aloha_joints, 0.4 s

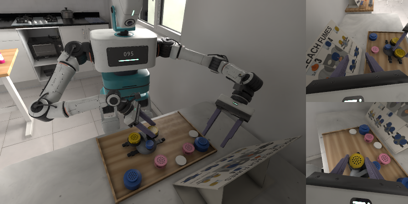R joints 52 34 -74 125 -132 58 17, 381 61 77, 25 65 -72, 93 -36 0, 66. L joints 75 53 -64 77 -69 69 -48, 606 225 209, 30 -65 -69, -91 -42 0, 66. Torso joints 291. Base. Camera 898 -150 673, -74 29 -60, 33 94 5
[1.311, 0.929, -1.114, 1.342, -1.205, 1.202, -0.832, 0.52, 0.910, 0.595, -1.300, 2.175, -2.295, 1.016, 0.294, 0.51, 0.291, 0.000, 0.000, 0.000]

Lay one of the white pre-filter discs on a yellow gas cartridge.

[1.310, 0.928, -1.114, 1.340, -1.204, 1.201, -0.835, 0.52, 0.963, 0.548, -1.306, 2.153, -2.259, 1.037, 0.303, 0.51, 0.292, 0.000, 0.000, 0.000]
